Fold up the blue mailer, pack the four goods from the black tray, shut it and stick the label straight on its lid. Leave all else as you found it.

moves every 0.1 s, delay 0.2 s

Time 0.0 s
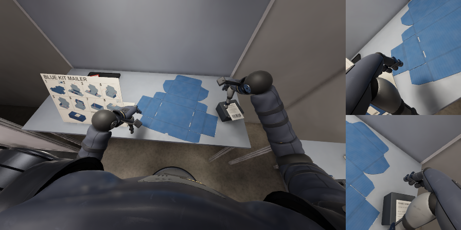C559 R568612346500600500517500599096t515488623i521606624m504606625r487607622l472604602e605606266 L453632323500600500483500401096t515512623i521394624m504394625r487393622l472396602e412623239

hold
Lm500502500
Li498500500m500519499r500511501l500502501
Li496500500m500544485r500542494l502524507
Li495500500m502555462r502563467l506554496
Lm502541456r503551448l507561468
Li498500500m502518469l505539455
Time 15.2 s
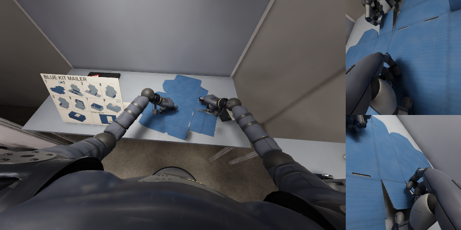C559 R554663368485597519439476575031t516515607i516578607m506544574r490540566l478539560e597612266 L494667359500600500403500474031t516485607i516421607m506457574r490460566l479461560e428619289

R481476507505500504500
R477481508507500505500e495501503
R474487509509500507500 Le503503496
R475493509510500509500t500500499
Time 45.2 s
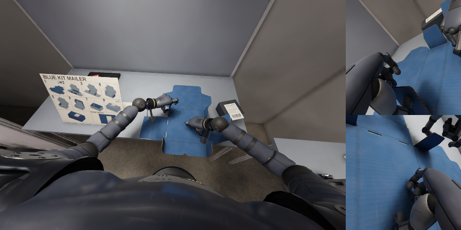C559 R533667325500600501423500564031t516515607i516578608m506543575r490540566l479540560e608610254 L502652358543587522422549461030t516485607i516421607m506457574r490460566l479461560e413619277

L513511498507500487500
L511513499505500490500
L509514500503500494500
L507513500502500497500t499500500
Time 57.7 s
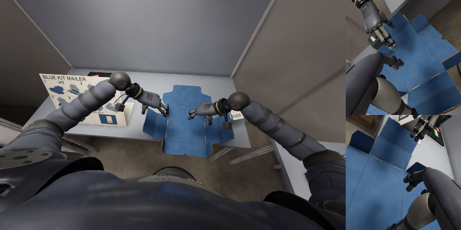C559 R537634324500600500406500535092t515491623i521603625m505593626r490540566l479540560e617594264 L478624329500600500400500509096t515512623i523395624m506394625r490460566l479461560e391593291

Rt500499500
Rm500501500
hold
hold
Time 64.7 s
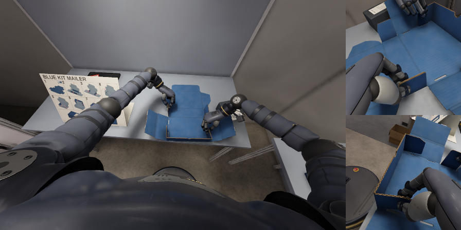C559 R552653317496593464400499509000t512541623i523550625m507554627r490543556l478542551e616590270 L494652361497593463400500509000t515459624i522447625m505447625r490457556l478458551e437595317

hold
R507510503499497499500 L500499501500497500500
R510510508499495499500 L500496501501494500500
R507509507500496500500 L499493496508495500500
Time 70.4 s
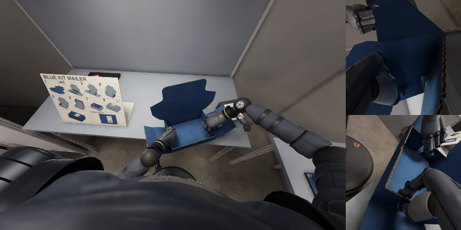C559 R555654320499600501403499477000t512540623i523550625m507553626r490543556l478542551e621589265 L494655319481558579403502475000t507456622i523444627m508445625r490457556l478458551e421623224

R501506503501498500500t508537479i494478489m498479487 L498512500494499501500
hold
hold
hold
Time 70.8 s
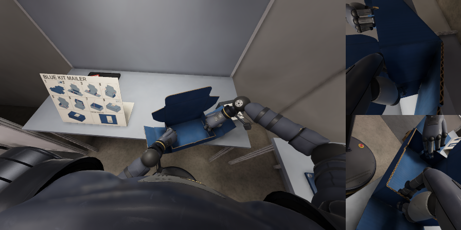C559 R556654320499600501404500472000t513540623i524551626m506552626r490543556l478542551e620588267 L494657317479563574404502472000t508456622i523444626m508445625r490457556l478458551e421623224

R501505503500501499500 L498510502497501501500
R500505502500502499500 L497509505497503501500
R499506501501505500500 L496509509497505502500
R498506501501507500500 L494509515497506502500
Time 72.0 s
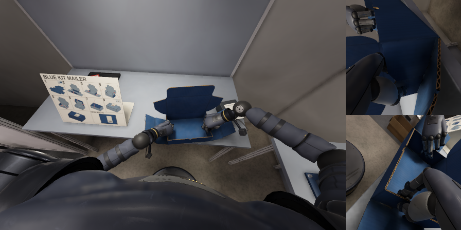C559 R552654319500600501400500497000t512540623i523549625m506552627r490543556l478542551e623589262 L492657331500564577400502498000t508456622i523445626m508445625r490457556l478458551e401618253

R493506499500510500500 L495509521498508502500
R494506499500508500500 L495509518498506502500
R496506499500506500500 L495509514498505502500
R497506500 L495509511
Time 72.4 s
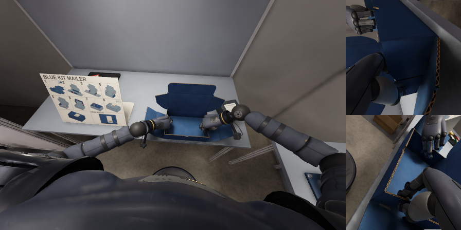C559 R548654318500600502401500513000t511540623i523548625m506553627r490543556l478542551e623589260 L491657339511564576401501514000t508456622i523445626m508445625r490457556l478458551e394610269

R499506500500502499500
hold
hold
R503506501500499500500 L498510502504499501500
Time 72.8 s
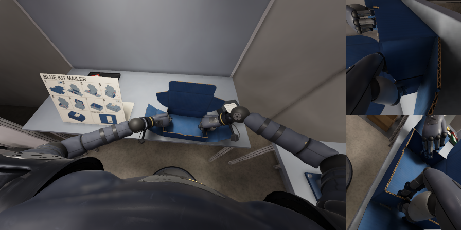C559 R547654318500600502402500518000t511540623i523549625m506553627r490543556l478542551e623590259 L491657342515564575402502519000t508456622i523445626m508445625r490457556l478458551e392606275

R506505502500498500500 L500512501510498500500
R507505502 L501512500511497500500
R507505503500499500500 L501511499509497501500
Rt508538478m498481488 L501511500505498501500
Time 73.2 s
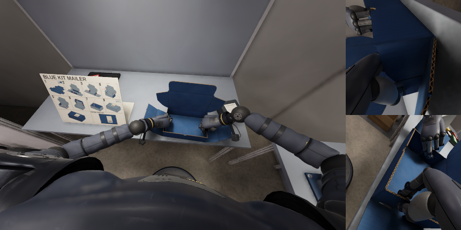C559 R548654318500600502401500516000t512540623i524550625m506552627r490543556l478542551e624589259 L491657342516557581402502518000t508457622i523445626m508445625r490457556l478458551e394609270

hold
R502504502500500499500
R501504502 L497511501502500502500
hold
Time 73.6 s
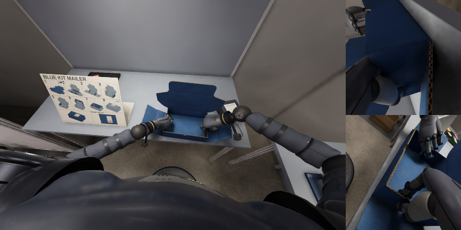C559 R549654318499600502401499515000t513540623i524551626m507552626r490543556l478542551e624589259 L492657342514551585401502515000t508457622i523446626m508446625r490457556l478458551e397613264

hold
R501503502t504525489i496486494m498489494
R501501502t501504499i499497499m500498499
R501500502t500499500i500501500m500501500
R501499502t500498500i500502500m500502500
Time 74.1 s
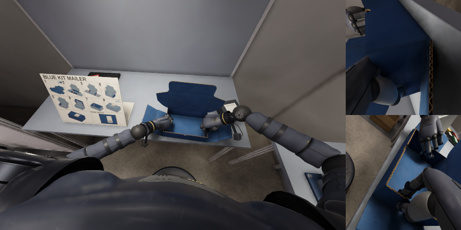C559 R550654318500600501401500515000t513540623i524551626m507552627r490543556l478542551e624589259 L492657342514551585401502515000t508457622i523446626m508446625r490457556l478458551e397614264

R501497502t500497499i500503499m500504499
R500494502t500495499i500509500m500508499r500499501l500499501
R500484503501500500500t501486500i499516499m500515499r500499502l501497503
R501473504502500500500t501479501i500518500m499520500r500498506l501498505
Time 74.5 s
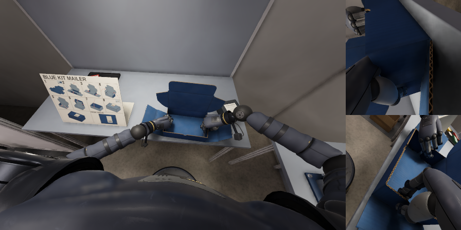C559 R550653318500600502401500515003t513536624i524554626m507554626r490543556l478542551e624588258 L492657342514551585401502515000t508457622i523446626m508446625r490457556l478458551e397614263

R507466504505500501500t501484501i499516500m499516500r500499504l500499503
R514466504507500502500t501492501l500501504
R525473504510500503500r500498503l500499504
R532482503512501504500r500498503l501499504
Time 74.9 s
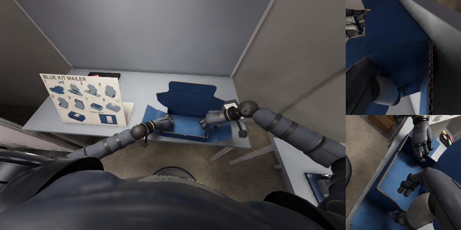C559 R552641320500600508401498515044t515517624i524575626m506576626r490541561l478540555e629582255 L492657342514551585401502515000t508457622i523446626m508446625r490457556l478458551e397614263

R531489501510501504500r500499503
R524492501508500503500
R513496502r500501501
Rr500501501
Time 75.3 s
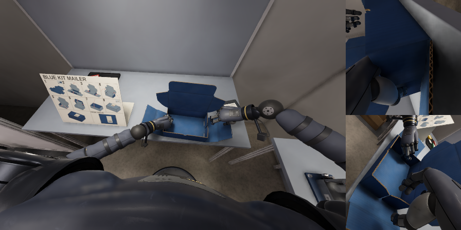C559 R563633321495597522402491515046t515516625i523577626m506577626r490539564l479539559e634576246 L492657342514551585401502515000t508457622i523446626m508446625r490457556l478458551e397614264

Rr500501501
Rr500500501
hold
hold
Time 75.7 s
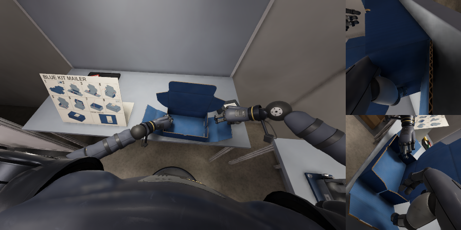C559 R567632321494597525402490515046t515516625i523577626m506577626r490540566l479539559e635574243 L492657342514551585401502515000t508457622i523446626m508446625r490457556l478458551e397613263

R499502502
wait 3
Rt500499500i500502500
Rt500494501i500509501m500505500r500499505l500500501
Rt500484501i499519501m499514501r499502527l501498514
Rt500476499i498521500m498523501r497527550l499510538
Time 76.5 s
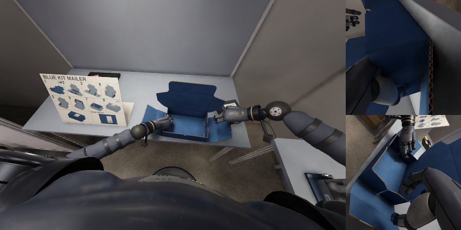C559 R567632321494597525402490515047t515516625i523577626m506577626r490540566l479539559e635574243 L492657342514551585401502515000t508457622i523446626m508446625r490457556l478458551e397614264

Rt500479497i498518497m498523499r496561548l495541546
Rt500487497i499510497r498560527l491561529
Rr500535506l494551506
Rr501514498l499527494
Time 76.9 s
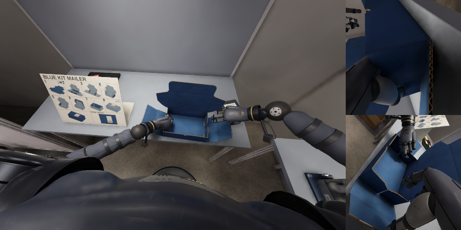C559 R567632321494597525402490515092t515493625i522600626m505599627r487564617l478549598e635574243 L492657342514551585401502515000t508457622i523446626m508446625r490457556l478458551e397614263

Rm500501500r500508499l501509496
Rl500505498
Rr500503500
Rl500502499
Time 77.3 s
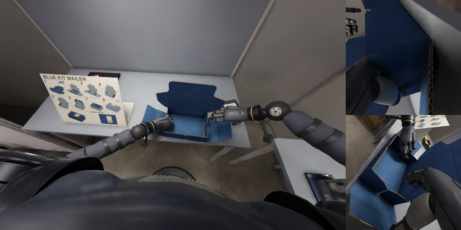C559 R567632321494597525402490515096t515488623i521605624m504606625r487604622l473601604e635574243 L492657342514551585401502515000t508457622i523446626m508446625r490457556l478458551e397614263

hold
Rl500502499
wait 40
R516495500505501505500t500508502i500494502m500497500r500497500l500498501
R533490498510502509500t500517502i500483502m500488500r500488500l500491505
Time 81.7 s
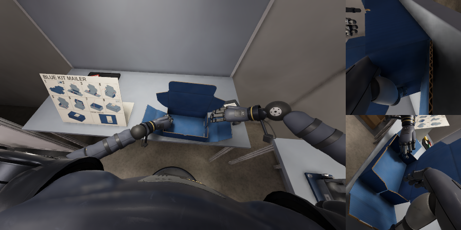C559 R567632321494597525402490515096t515488623i521605624m504606625r487607622l472605602e635574243 L492657342514551585401502515000t508457622i523446626m508446625r490457556l478458551e397614263

R543494496511502511500t500516501m500488500
R543501495510502512500t500511500i500489500m500488500r500489500l500493503
R542505496508502511500t500510499i500491499m500488500r500489500l501490503e503485481
R540507496506501509500t500512500i500490500m500488500r500489500l500488502
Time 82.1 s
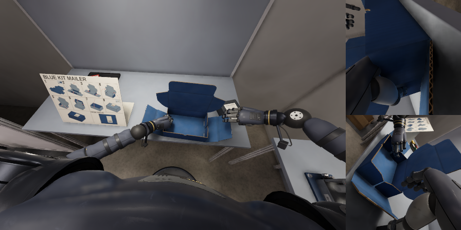C559 R582630319480590540405472515071t515505625i521589626m504593625r487594622l472595607e638566230 L492657342514551585401502515000t508457622i523446626m508446625r490457556l478458551e397614264

R531510497504501507500t500506500i500491500m500488500r500489500l500489501
R521514498502501506500t500504500m500495500r500495500
R511519499501500506500t500498500i500499500r500495500
R503524499501499505500t500509499i500495499m500499499r500496500
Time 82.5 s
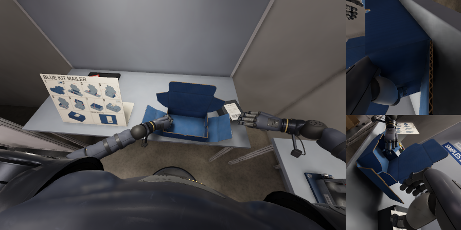C559 R596634317471584546409460514050t515514624i521578626m504580625r487582622l473581609e638566226 L492657342514551585401502515000t508457622i523446626m508446625r490457556l478458551e397614264

R498529501501500505500t500502500i500499500m500497500e492530502
R496531502500500506500t500508499i500495499e488537501
R495527501500500505500t500498500i500502500e487534500
R493520502e488527498
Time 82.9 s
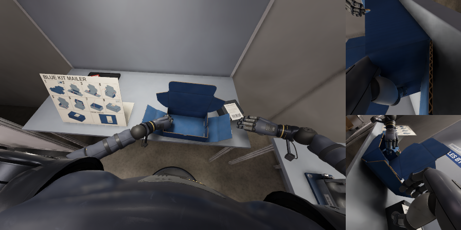C559 R596643317464580547413453513044t515518624i521576625m504578625r487578622l473580609e636573227 L492657342514551585401502515000t508457622i523446626m508446625r490457556l478458551e397613263

R487512503500500502500e491519499
R481505504500500502500e492515498
R477499505500500502500e493513496
R476496505500500502500e493512496
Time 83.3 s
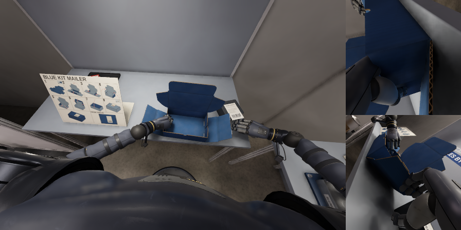C559 R592651318460578547415449513045t515517624i521577625m504577625r487578622l473580609e631586227 L492657342514551585401502515000t508457622i523446626m508446625r490457556l478458551e397614264

R476496505500500503500
R476497505500500503500
R476499504500500503500
R475498505501500504500m499501500
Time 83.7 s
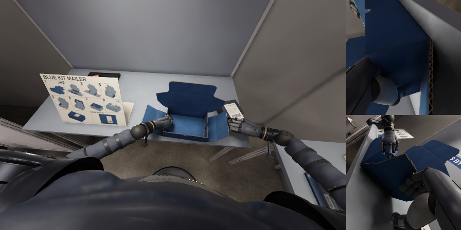C559 R581649319457577548417446513045t515517624i521577625m504577625r487578622l473580609e628591226 L492657342514551585401502515000t508457622i523446626m508446625r490457556l478458551e397614264

R472494505501500505500
R468490506500500506500
R463492506499498506500e494509508
R460497507498497504500m501506501
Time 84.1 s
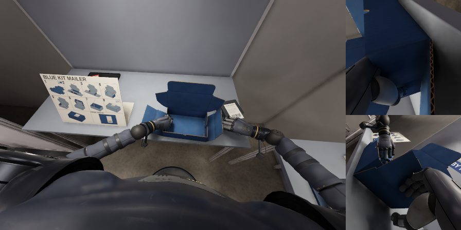C559 R570647321452573549421440512043t515517624i521577625m503573624r487578622l473580609e625595227 L491657342514551585401501515000t508458622i523446626m508446625r490457556l478458551e397613264

R464500508497497502500
R472503507496497500500m502504500
R477507505496497498500
R477511505495496495500i500508502m501505501
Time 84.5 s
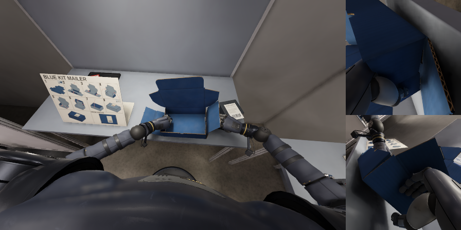C559 R557644324446571545425435512042t515517624i521572624m503576625r487578622l473580609e622600231 L491657342514549586401501515000t509461623i522446626m507449624r490457556l478458551e397614263

R478511505493496489500i500510502
R480509504493497484500i501511502m500509502
R483507503493497482500i501512501m500512502e512479526
R484506503492497481500i501513501m500515502
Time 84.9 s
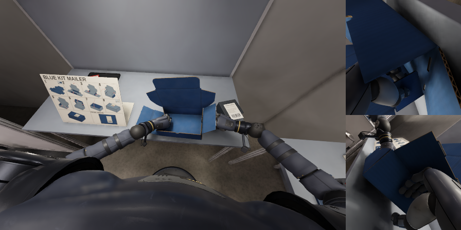C559 R551647324450578538419443512039t515517624i520571625m504570624r487578622l473580609e621600236 L490657343513548587401501515000t511462624i522446626m507451623r490457556l478458551e397614263

R484507504491498481500i501514501m500518503
R484507504492498482500i501514501m500521504r500503499
R485505503495498488500m500523504r500505499
R486504502i500512500m500524503
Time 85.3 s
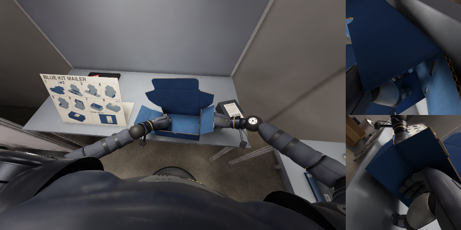C559 R550650325472592528407467515040t515517624i521576626m504568624r488574622l473580609e626590248 L489657344514548587401500516000t514464625i522448625m506453623r490457556l478458551e395613264

Ri500512500m500525502r500505500 Lt507456476m498511492
Rm500526502r499505500
Rm501527501r499505500
Rm501529501r499506500
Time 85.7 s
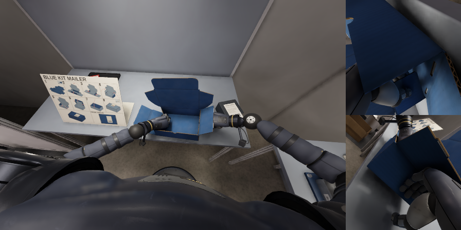C559 R550650325474593527406469516042t515517624i521577626m504570625r488576621l473580609e626589249 L489657344514548587401500516000t514464625i522448625m506453623r490457556l478458551e395612264

R487503501499499498500m501530501r499506501
R492504497501503502500m501531500 L505512495
R498505493504505507500i501511499m501532500 L502512496498500500500
R502508492506504509500m500531499r500502500 L501511496
R505511492507503510500i501506499r500497500 L499511497499500501500
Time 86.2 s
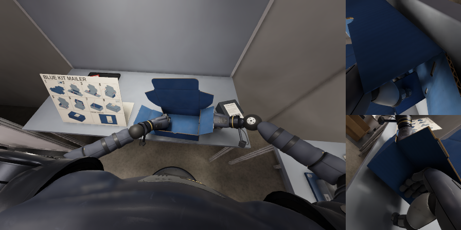C559 R551650324473592528407467518044t515517624i521578626m504573625r487580622l473580609e627589246 L489657343514548586401500516000t514464625i522448625m506453623r490457556l478458551e395612264

R511511493508503510500i500501500m501519499 L496511498500501501500
R518510492509503508500i500493501m501511500r500497500 L493510499500502501500
R524506491508503505500i499491501 L491509501501502500500
R528503490506503501500i499492500m500499500e502496478 L489508502
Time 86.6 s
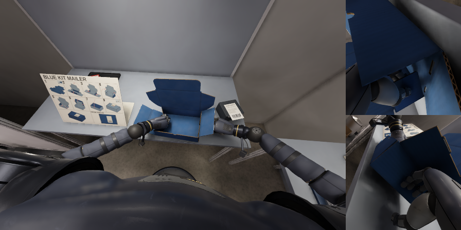C559 R554654320461583540415451520060t515516624i522588625m504595625r487580622l473580609e625596233 L488657343516549586402500518000t514462624i522448625m506452623r490457556l478458551e394611264

R531500491504502498500m499494500e507489484 L489508503502501500500t507460477m498516490
R530498493502502498500m499490500e505490486 L490508503503502500500
R528497495m500482500e502494487 L492508503
R523498496500500499500m500484500 L494508502
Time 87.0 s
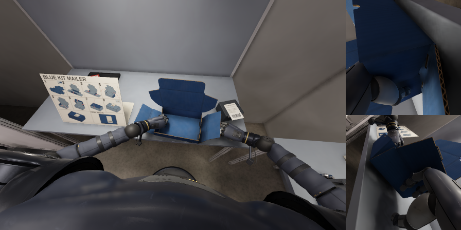C559 R567654316461577550417446518056t515516624i521578625m504596626r487579622l473580609e625594222 L485657343518549585402500520000t514461624i522448625m506450623r490457556l478458551e390607266

R513500498 Lm499514491
R504500500
Rm500498499
hold
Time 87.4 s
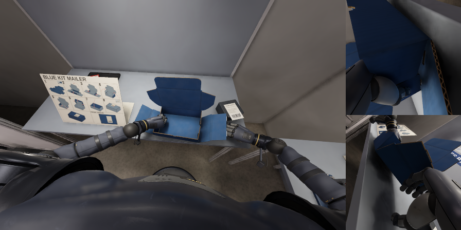C559 R575654314461577550417447518047t515516624i521578625m504579626r487579622l473580609e626593219 L484657343518549585402500521000t514461624i522448625m506450623r490457556l478458551e389606267

R501501500500500501500m500499500
R509502494500501504500e495506492 L500508502503501500500
R517503489500501508500e490511486 L503508501503502500500
R519504490501501511500e486517489 L505508501
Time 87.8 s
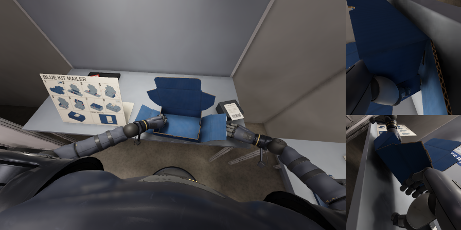C559 R576653314461577550417447518046t515517624i521578625m504577625r487579622l473580609e626593219 L484657343518549585402500521000t514461624i522448625m506450623r490457556l478458551e389606266

R517504495502501513500e483521496 L506509501503502499500
R511503499502500511500e484520500 L506509502
R505501500502500509500e487516502 L504509502
R501501501
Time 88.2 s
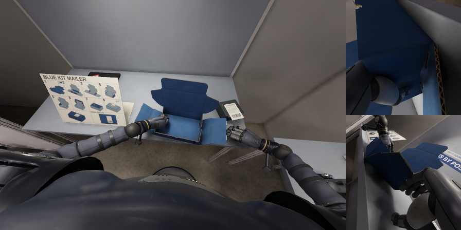C559 R583654309449568553429432518046t515517624i521578625m504577625r487579622l473580609e618602215 L487657343519549585403500522000t513461624i522448625m506449623r490457556l478458551e391607268

hold
R500501501500500500500 L498509502
hold
hold
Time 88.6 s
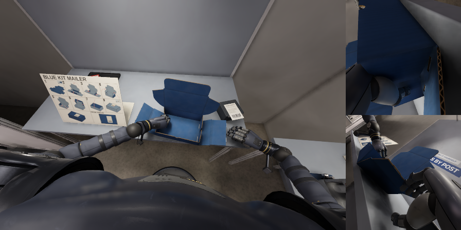C559 R584654309445564554433428516046t515517624i521578625m504577625r487579622l473580609e617604215 L488657343520549585403500522000t513461624i522448625m506449624r490457556l478458551e392608268

R493502501499500500500e496504498
R486500500e492507495
R482487502499500500500e496502492
R480474505e504494492
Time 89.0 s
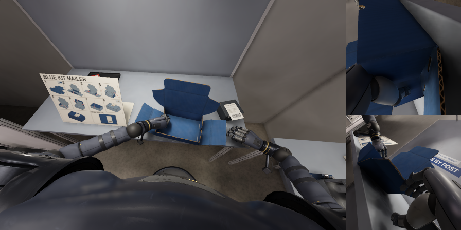C559 R583655309445564554433428517046t515517624i521578625m504577625r487579622l473580609e616604215 L488657343520549585403500523000t513461624i522448625m506449624r490457556l478458551e392608268

R476471507 L498509502
R472474508
R468478509
R466482510
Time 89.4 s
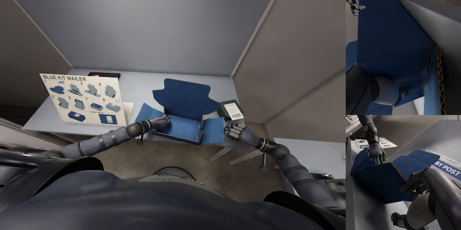C559 R573644311445564553433428517046t515517624i521577625m504577625r487579622l473580609e616603212 L488657343520549585403500523000t513461624i522448625m506449624r490457556l478458551e392608268

R463486511i501500500e499503509
R463490510
R476495507
hold
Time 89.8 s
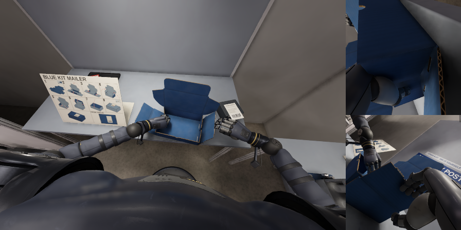C559 R559638314445564553433428517046t515517624i521577625m504577625r487579622l473580609e616604213 L488657343520549585403500523000t513461624i522448625m506449624r490457556l478458551e392608268

L498509502502501500500
hold
hold
R483504506499500499500
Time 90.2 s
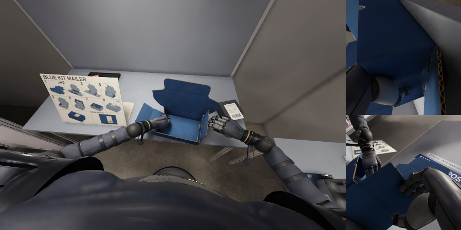C559 R553636316445564553433428517046t515517624i521577625m504577625r487579622l473580609e615605215 L488657343520549585403500523000t513461624i522448625m506449624r490457556l478458551e392608268

R468507509499500498500i500501501
R469511509498499496500
R479514507497498494500e502502517
R488516505497498494500i500501500e504500515
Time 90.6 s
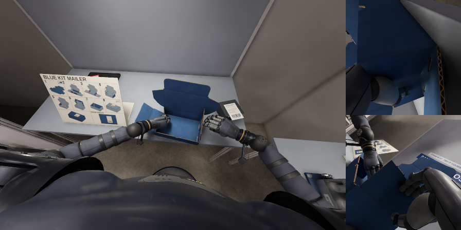C559 R547638318446565553432429518045t515517624i521577625m504577625r487579622l473580609e613607218 L488657343520549585403500523000t513461624i522448625m506449624r490457556l478458551e392608269

R493515504497499496500e502500511
R497510503i500498499
R499504502499500499500
R500502501500500499500i500496499
